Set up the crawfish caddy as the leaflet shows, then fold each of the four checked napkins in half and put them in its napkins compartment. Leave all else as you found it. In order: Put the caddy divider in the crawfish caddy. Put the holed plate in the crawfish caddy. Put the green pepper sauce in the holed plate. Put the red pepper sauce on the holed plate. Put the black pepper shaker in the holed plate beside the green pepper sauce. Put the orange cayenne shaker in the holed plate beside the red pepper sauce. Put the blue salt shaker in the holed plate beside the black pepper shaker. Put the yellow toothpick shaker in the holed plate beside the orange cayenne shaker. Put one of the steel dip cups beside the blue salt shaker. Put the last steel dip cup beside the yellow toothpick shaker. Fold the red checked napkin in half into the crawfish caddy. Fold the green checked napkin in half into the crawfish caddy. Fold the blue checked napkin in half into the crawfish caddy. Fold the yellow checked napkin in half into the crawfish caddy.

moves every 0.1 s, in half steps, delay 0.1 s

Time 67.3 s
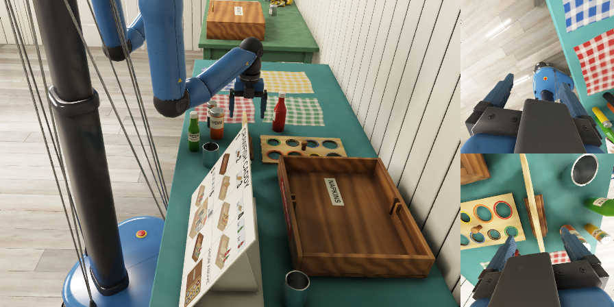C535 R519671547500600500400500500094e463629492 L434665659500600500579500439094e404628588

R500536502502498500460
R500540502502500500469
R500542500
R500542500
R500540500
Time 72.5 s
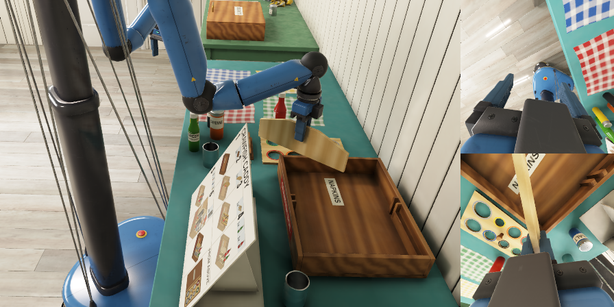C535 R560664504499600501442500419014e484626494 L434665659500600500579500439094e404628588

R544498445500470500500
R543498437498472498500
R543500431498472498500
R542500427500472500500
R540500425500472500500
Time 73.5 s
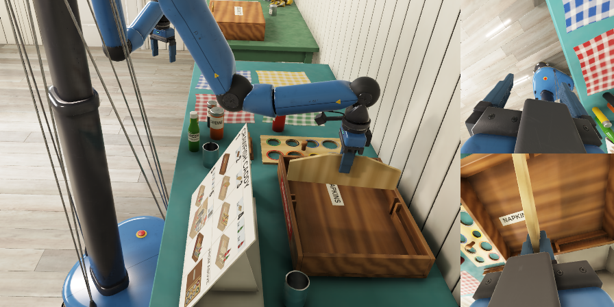C535 R584665466499600501493501400014e507617482 L434665659500600500579500439094e404628588

R508530485500496498500
R500522500
hold
hold
hold
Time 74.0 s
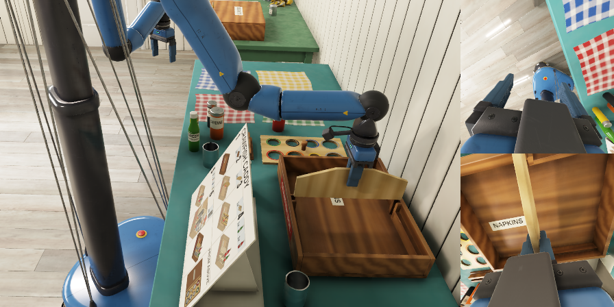C535 R587671460499600501500501400014e510614479 L434665659500600500579500439094e404628588

hold
R500504500
R500508500
R500510500
R498510500
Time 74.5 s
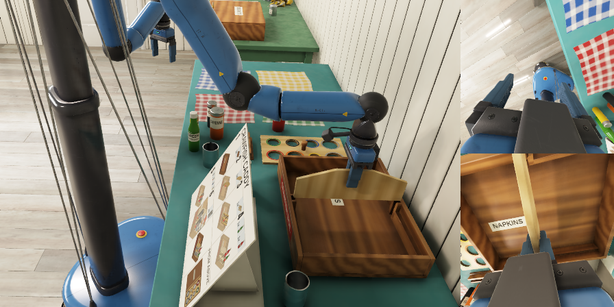C535 R587672460499600501500501400014e510614480 L434665659500600500579500439094e404628588

R498510500
R498512500
R498514500
R500514500
R502514502
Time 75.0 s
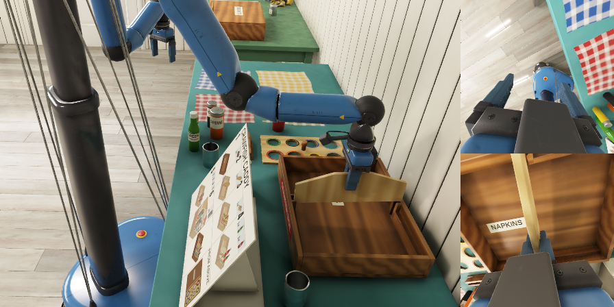C535 R587674460501600500500500400014e509615480 L433665659500600500579500439094e404628588

R500514502
R498514500
R498512500
R500512500
R500514500
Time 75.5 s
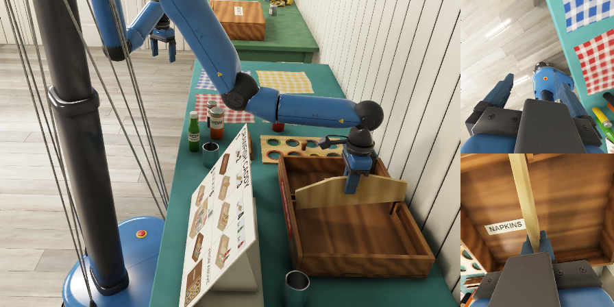C535 R587678461501600501500501400014e509615480 L433665659500600500579500439094e404628588

R502512500
R500512500
R500512500
R500500500500500500500
R500500500500500502500
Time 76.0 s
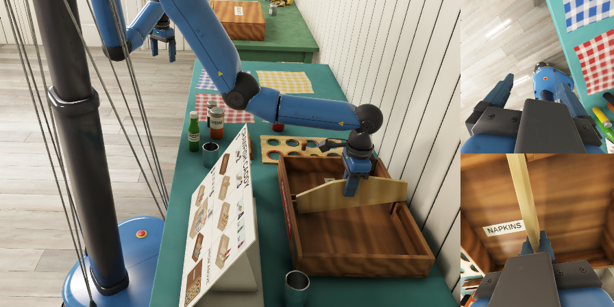C535 R587680461500600500500500400014e510615480 L433665659500600500579500439094e404628588

hold
hold
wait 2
R500494500
R500488498500500502500
R500480498
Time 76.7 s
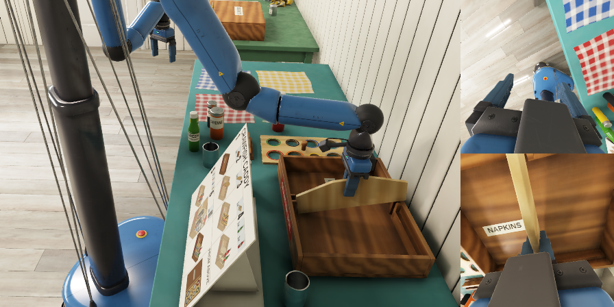C535 R587680461500600501500501400014e510615480 L434665659500600500579500439094e404628588

R496476500
R494478501500500504500
R496480500499500506500
R498482500499500506500
R498484500501500508500
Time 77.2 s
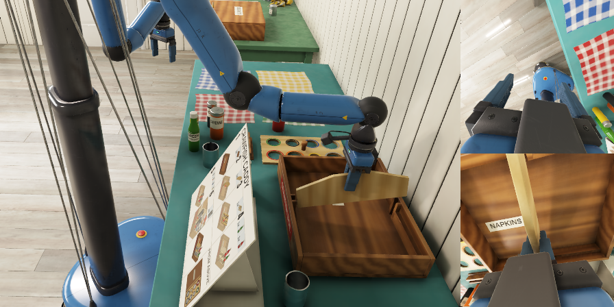C535 R586674460497600500500500400014e511614479 L434665659500600500579500439094e404628588

R498484500501500508500
R496482498501500506500
R494484499499500506500
R494484501499500506500
R492488501501500506500
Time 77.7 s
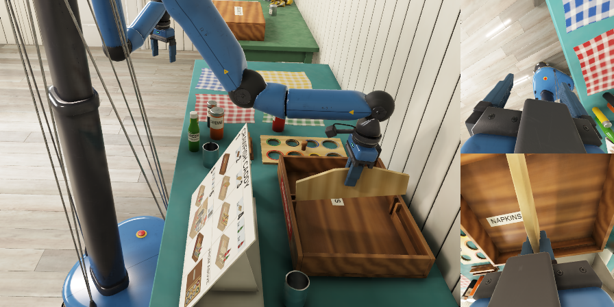C535 R585670460490599500500500400014e513612479 L434665659500600500579500439094e404628588

R490496499501500506500
R492508499
R496518500
R498518500
R500512500
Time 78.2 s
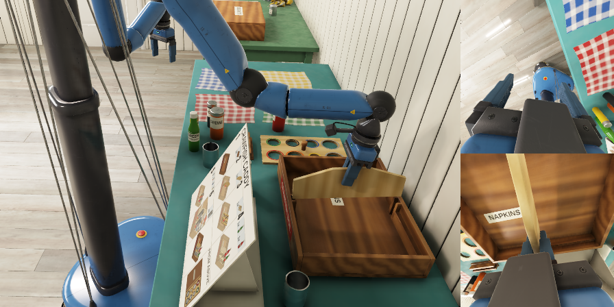C535 R583671460486599500500500400014e514612479 L434665659500600500579500439094e404628588

hold
hold
hold
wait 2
R498500500
R494502503
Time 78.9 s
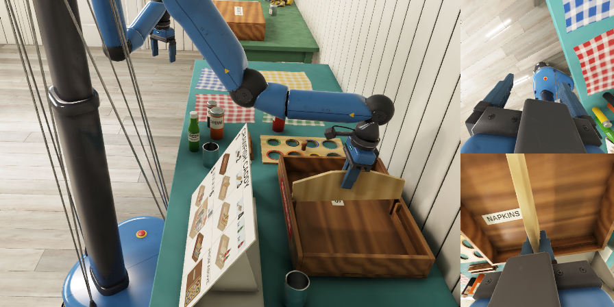C535 R583673460486599500500500400014e514612479 L434665659500600500579500439094e404628588

R492502503
R494504503502502502500
R494508501502502504500
R494508501502502504500
R494508503502502504500
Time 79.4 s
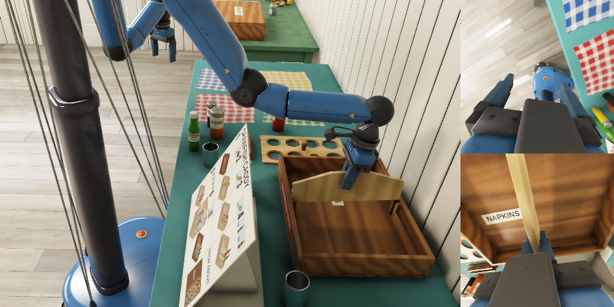C535 R583674460485599500500500400014e514612479 L434665659500600500579500439094e404628588

R496508502500502504500
R496510502500502504500
R496508502502502504500
R496508502502502504500
R496508502500502504500
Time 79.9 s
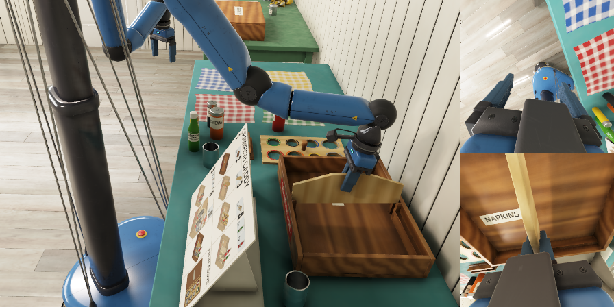C535 R583675460482598501500501400014e516610479 L434665659500600500579500439094e404628588

R496506502500502504500
hold
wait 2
R494504501
R496508500
R498512502502502500500
